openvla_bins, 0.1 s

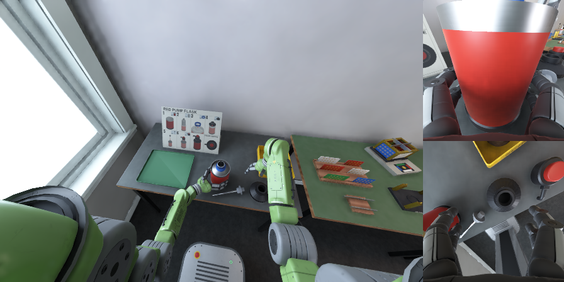R 257 197 749, 0 66 76, 77 48 -41, 126, tips 19 -71 147, 18 71 146, -18 71 146, -18 -71 147. L 50 212 871, 80 -36 48, 59 61 -53, 103, tips 18 60 148, 18 -59 147, -18 -59 147, -18 60 147. Base. Camera 853, 0 -66 -75

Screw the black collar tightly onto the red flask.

135 139 137 128 127 128 255 128 128 128 128 128 128 128 128 128 128 128 128 128 128 128 128 128 128 178 128 128 128 128 128 128 128 128 128 128 128 128 128 128 128
